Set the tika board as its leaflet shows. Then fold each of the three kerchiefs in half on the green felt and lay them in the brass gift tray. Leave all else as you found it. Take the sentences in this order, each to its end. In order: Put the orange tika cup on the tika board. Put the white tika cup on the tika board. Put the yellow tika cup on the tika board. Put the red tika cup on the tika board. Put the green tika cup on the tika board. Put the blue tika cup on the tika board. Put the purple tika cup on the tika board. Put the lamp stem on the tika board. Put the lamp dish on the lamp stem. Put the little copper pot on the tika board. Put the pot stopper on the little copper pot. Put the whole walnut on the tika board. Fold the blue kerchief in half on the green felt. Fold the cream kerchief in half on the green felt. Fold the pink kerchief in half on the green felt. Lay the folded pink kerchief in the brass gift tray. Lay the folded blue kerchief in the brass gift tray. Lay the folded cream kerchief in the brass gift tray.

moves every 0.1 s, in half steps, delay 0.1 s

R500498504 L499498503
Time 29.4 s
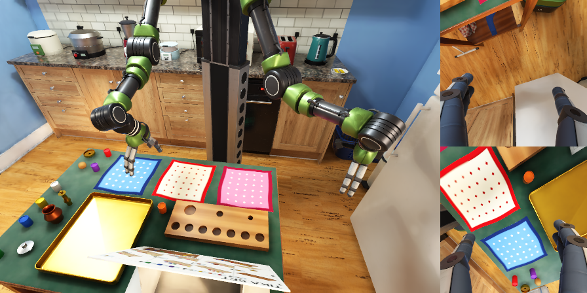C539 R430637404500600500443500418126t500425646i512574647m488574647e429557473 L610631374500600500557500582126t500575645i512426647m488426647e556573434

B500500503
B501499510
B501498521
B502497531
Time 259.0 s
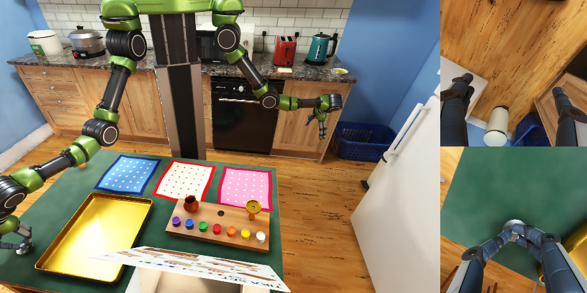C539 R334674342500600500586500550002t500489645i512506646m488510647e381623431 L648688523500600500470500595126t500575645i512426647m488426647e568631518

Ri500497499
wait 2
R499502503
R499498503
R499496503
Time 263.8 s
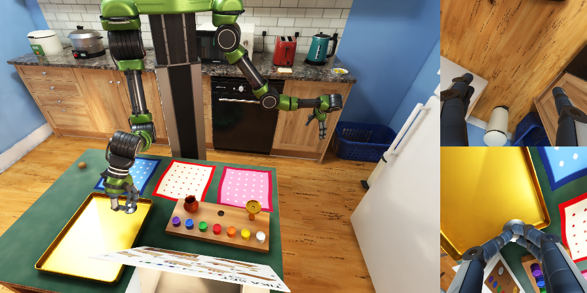C539 R422657368500600500547500588001t500490645i512505646m488510647e414643458 L649689523500600500470500595126t500575645i512426647m488426647e568631518

R616474532500476500500
R612474527502478499500
R607476524501480497500
R599482519501484497500
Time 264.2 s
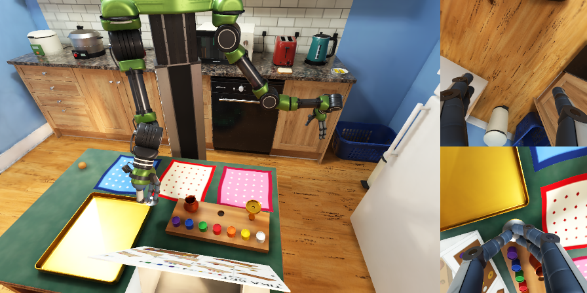C539 R441653373499600500535500594001t500490645i512505646m488510647e420643458 L649689523500600500470500595126t500575645i512426647m488426647e568631518

R591488515499486498500
R583494510500488500500
R577496508500488500500
R572498505499490498500
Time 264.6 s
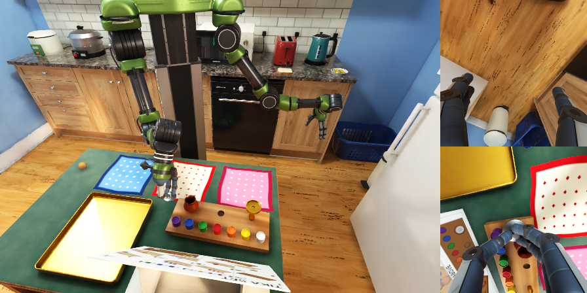C539 R456651375500600500527500596001t500490645i512505646m488510647e426641457 L649689523500600500470500595126t500575645i512426647m488426647e568631518

R567500503499492498500
R558500500499494498500
R547500500500494500500
R533500498
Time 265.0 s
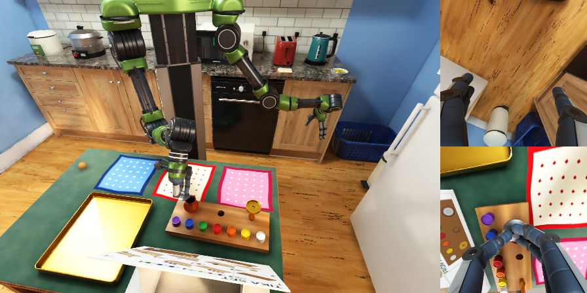C539 R468651376500600500522500598001t500490645i512505646m488510647e430639455 L649689523500600500470500595126t500575645i512426647m488426647e568631518

R523500498
hold
R503500501499500498500
hold
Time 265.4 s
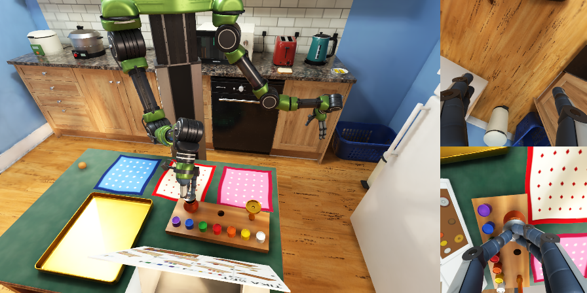C539 R473651375500600500520500598001t500490645i512505646m488510647e433638454 L649689523500600500470500595126t500575645i512426647m488426647e568631518

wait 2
R498498501
hold
R498500501
R497504499501500497500
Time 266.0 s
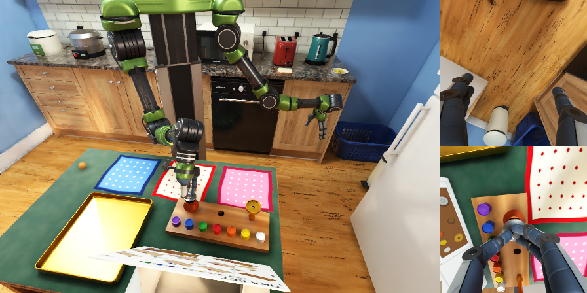C539 R473651375500600500521500598001t500490645i512505646m488510647e433638454 L648689523500600500470500595126t500575645i512426647m488426647e568631518

R497506499
R497510499
R498510501
R496510501
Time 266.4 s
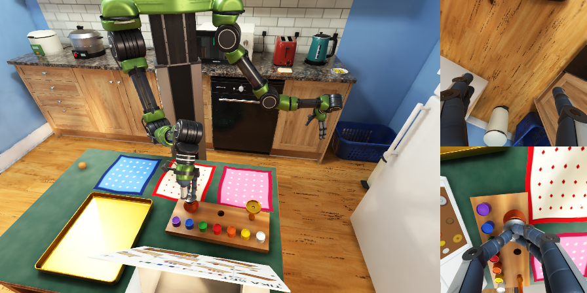C539 R473653375501600500520499598001t500490645i512505646m488510647e432638454 L648689523500600500470500595126t500575645i512426647m488426647e568631518

R496508501
R496508501
R498506501
R498506501
